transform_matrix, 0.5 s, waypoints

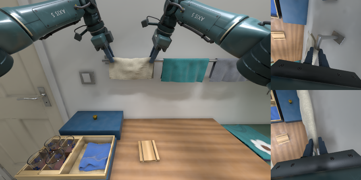R 612 -82 437, 44 27 -85, 89 1 46, 18. L 608 120 441, 45 -25 -85, 89 2 47, 18. Base. Head 0 22. Camera 123 0 465, 93 0 -38, 0 -100 0
right matrix: -0.132 0.886 0.445 0.612 0.964 0.009 0.267 -0.082 0.233 0.464 -0.855 0.437; gripper: 0.018
left matrix: 0.103 0.885 0.454 0.608 0.968 0.017 -0.252 0.120 -0.230 0.465 -0.855 0.441; gripper: 0.018
base: 0.000 0.000 0.000
head: 0.002 0.385

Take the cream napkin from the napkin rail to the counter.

right matrix: -0.134 0.884 0.448 0.610 0.963 0.009 0.269 -0.082 0.234 0.467 -0.853 0.442; gripper: 0.016
left matrix: 0.103 0.884 0.456 0.605 0.968 0.017 -0.252 0.120 -0.231 0.467 -0.854 0.445; gripper: 0.015
